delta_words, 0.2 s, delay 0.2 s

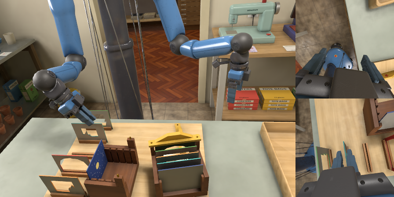R -284 538 666, 53 85 -4, -14 4 -99, 14. L 313 553 785, 0 100 0, -56 0 -83, 94. Base. Camera 675, -6 57 82, 99 11 0

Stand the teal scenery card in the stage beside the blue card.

R left 1 down 19 tipaway 0 L right 0 B500500500
